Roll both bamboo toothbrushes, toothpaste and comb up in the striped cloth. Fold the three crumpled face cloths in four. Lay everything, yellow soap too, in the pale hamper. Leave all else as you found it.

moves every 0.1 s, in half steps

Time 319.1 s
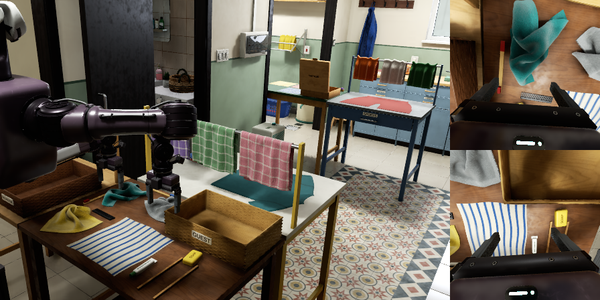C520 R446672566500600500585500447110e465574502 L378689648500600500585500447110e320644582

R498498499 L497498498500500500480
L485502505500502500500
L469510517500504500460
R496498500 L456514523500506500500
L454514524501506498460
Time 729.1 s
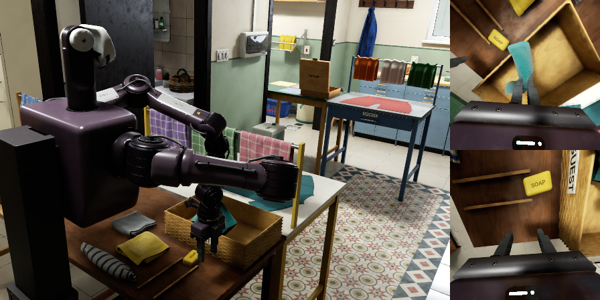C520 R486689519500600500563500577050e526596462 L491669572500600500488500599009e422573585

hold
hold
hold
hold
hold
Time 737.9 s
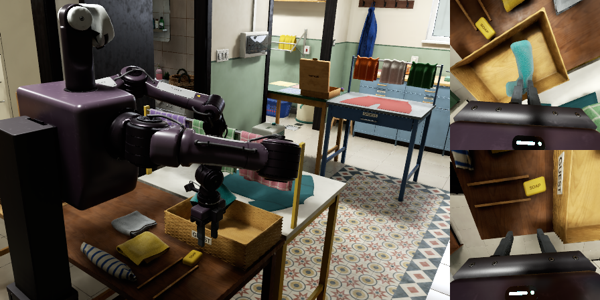C520 R486674520500600501563500578050e526582462 L489657593500600501467499594009e417566592

R496460500e501462503 L496460500e505464496
R498462499e501462503 L497460501e505464496
R498464499e499464502 L496462500e505468496
R496462500e499462502 L496462500e505466496
R496466500e500462504 L496468500e507466495
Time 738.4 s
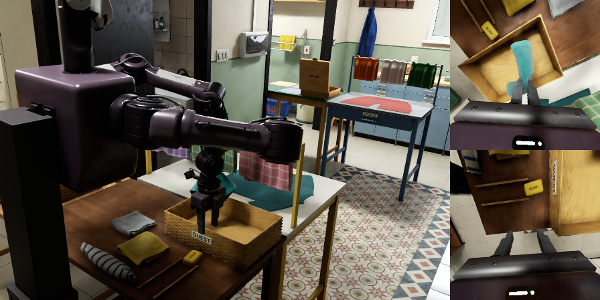C520 R486664520499600500563500577050e526572462 L489647593499600501467499594009e417555592

R498480499e500474504 L497480498e508478493
hold
R497498501
hold
hold
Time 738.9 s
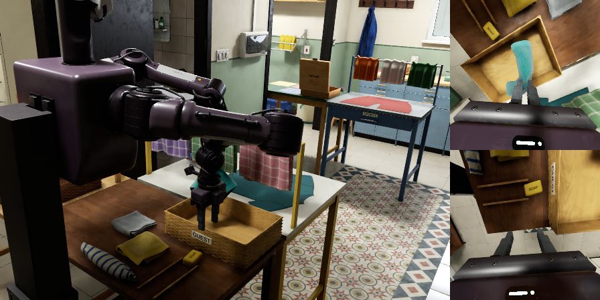C520 R486661520499600500563500577050e526568462 L489645593499600500467499594009e418552592

hold
hold
hold
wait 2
R499496506 L489498503497488498500
R499494513502500501503 L483498506495476497500
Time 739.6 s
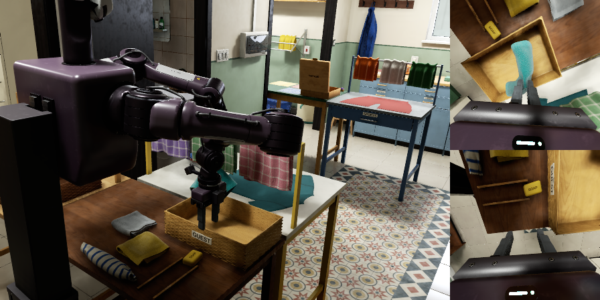C520 R487661520499600501563500577050e526568463 L488644593500600499461501592009e417552593

R499492518 L481498510495472497500
R500492516502500501500 L481498510492472498500
R501494514501498503500 L480498507492472498500e481502517
R501494514502498504500 L483498506495472497500
R501494514 L483496506495472497500
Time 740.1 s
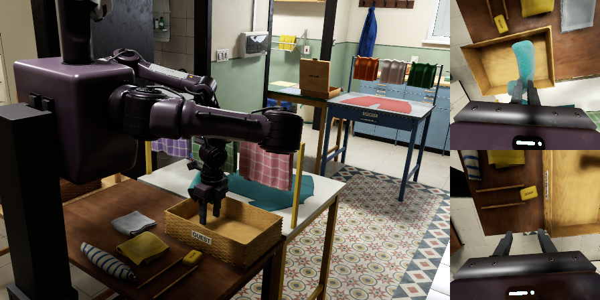C520 R487660525497600502563500578053e526568464 L484644596504600494438507578009e410553599

R499494513502500501500 L482498508492472498500
R500494516502500501500 L481498510493472496500
R499494518502500501503 L482498508495472497500
R500492516502500501500 L482498508494472499500
R501492514501500503500 L483498506492474498500
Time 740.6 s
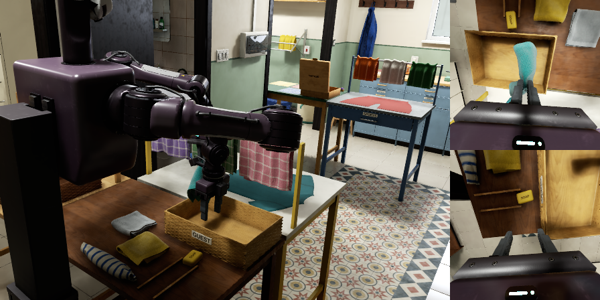C520 R488658530495600504562500578053e526567466 L480644598508599489420513559009e402556604

R501494514501500503500 L482498508493474496500
R500494516502500501500 L482496508495472497500
R500494516502498501500 L482498508495472497500
R500494516503498502503 L482498508493472496500
R500494516 L482498508492472498500
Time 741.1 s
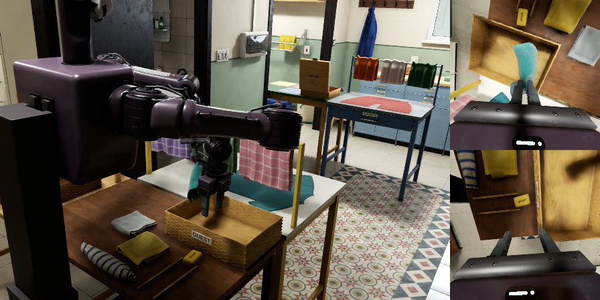C520 R489657534493600506562500579059e526567468 L475644601515598486408519536009e393559609

R501494514502500501500 L483498506494474499500
R501494514 L483498506495474497500
R501494514501500503500 L483498509493472496500
R501494514 L483498509489474498500
R501494514502500501500 L483500509488476500500
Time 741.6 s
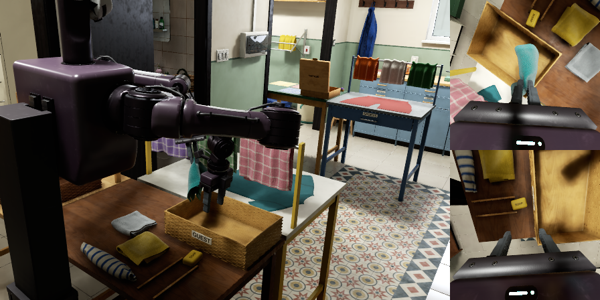C520 R490656539492599506562500579059e526567470 L471644603520597483403522511009e385562612

R501494514503500502500 L485500510487476502500
R501494514 L482500511486476501500
R501494514502502501500 L483500509487478499500
R499494513502502501500 L483500509488478500500
R500494512502500501500 L483500509487476502500
